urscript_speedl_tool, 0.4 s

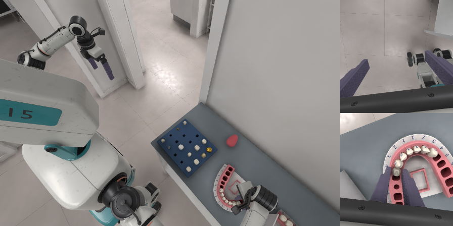R 268 875 39, 0 100 0, -24 0 97, 24. L -397 642 656, 0 100 0, 79 0 -62, 128. Base. Camera 1786, -5 86 51, 100 5 0

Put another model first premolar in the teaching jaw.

speedl(in_tool([0.029, 0.119, -0.084, 0.00, 0.03, 0.33]), a=5) # right
rq_move(206) # right
speedl(in_tool([0.000, 0.000, 0.000, 0.00, 0.00, 0.00]), a=5) # left
rq_move(0) # left
set_base([0.000, 0.000, 0.000])
